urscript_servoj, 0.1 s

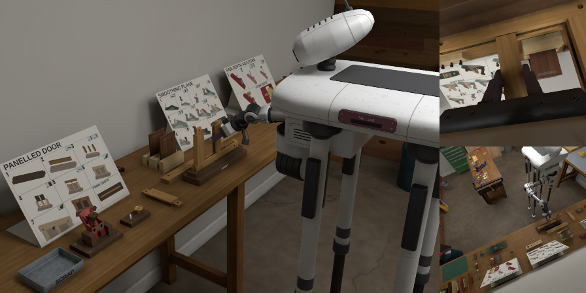R joints 99 93 -93 113 -107 38 -156, 750 -314 147, 77 -1 -63, 1 100 0, 35. Torso joints 664. Base. Camera -300 1233 931, 51 -76 -41, -83 -56 0
servoj([1.7260, 1.6266, -1.6235, 1.9642, -1.8626, 0.6554, -2.7241])
rq_move(173)
set_torso([0.664])
set_base([0.000, 0.000, 0.0000])

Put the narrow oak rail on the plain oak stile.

servoj([1.7217, 1.6216, -1.6326, 1.9603, -1.8699, 0.6551, -2.7233])
rq_move(254)
set_base([0.000, 0.000, -0.0001])
